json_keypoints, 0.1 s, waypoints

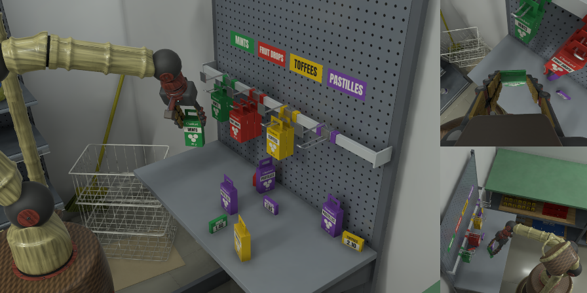R 455 277 274, 14 53 -84, 98 -22 2, 57. Base. Camera 604 -994 924, -4 86 -51, 100 3 -4
{"arm": {"points": [438.6, 213.0, 374.8, 417.8, 285.0, 273.5, 492.8, 268.1, 275.3]}, "base": [0.0, 0.0, 0.000]}

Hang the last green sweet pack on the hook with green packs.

{"arm": {"points": [424.1, 249.4, 393.5, 417.1, 324.6, 293.0, 486.3, 295.6, 294.5]}, "base": [-0.3, 0.0, 0.000]}
